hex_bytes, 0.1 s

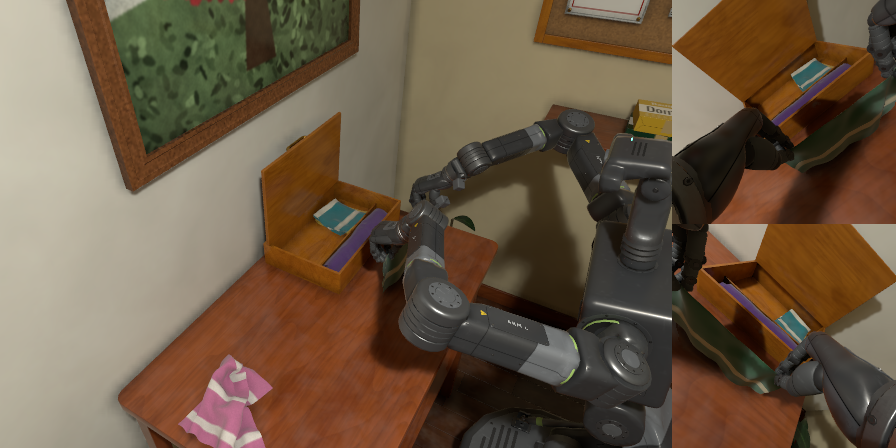R 248 852 1131, -5 100 -2, -94 -5 35, 0, tips 14 38 125, 19 51 126, 5 52 125, -13 47 122, -27 49 109. L 139 850 953, 3 99 12, 76 5 -65, 0, tips 15 -39 126, 21 -52 126, 4 -52 126, -13 -47 121, -28 -49 110. Camera 982, 0 62 78, 100 0 0

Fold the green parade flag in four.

80C8507E9800800800FFF8008008008008008008008008008008008008008008007E77C87E080A8037FAFFD800800800800800800800800800800800800800800800
